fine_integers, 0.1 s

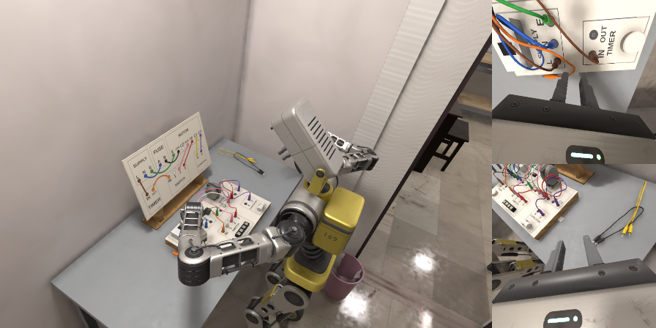R 307 -402 1018, 49 57 -66, 76 -65 0, 36. L 388 249 927, 0 1 -100, -96 29 0, 22. Base. Camera -43 828 1960, 31 -71 -63, -86 -49 12
30658,-40157,101838,-23411,-10889,-10675,3555,38787,24940,92721,-18705,25187,56,2220,0,0,0

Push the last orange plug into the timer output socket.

30649,-40148,101833,-23411,-10891,-10675,3555,38687,24940,92121,-18681,25203,58,2220,-1,1,0
